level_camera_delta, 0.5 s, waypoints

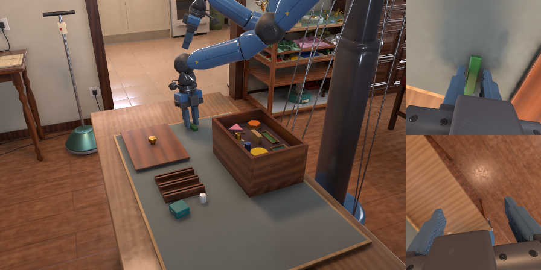R -76 414 1538, -33 94 3, 9 0 100, 94. L -56 622 1185, 7 99 -12, -85 0 -53, 27. Base. Camera 1436, -1 50 87, 100 2 0

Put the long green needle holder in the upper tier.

R500500500500500500500 L500500500501500500484 B500500500
